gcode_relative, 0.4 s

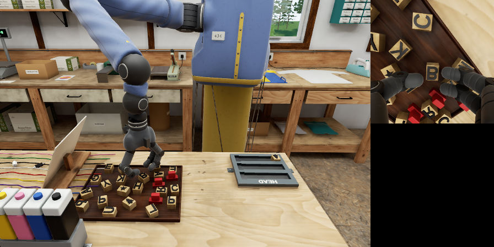R 772 -218 47, -1 0 -100, -86 51 1, 29, tips 0 -27 158, 15 25 161, -15 25 160. Base. Camera 1360 93 554, -87 -23 -44, -25 97 0

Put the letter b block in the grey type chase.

G91 G1 X-0.7 Y0.5 Z-17.0 A-0.2 B-0.1 C0.0 S22.5
M100 (thumb) 0.0 1.4 -0.8
M100 (index) 0.0 -1.8 -0.8
M100 (middle) 0.0 -1.3 -0.8
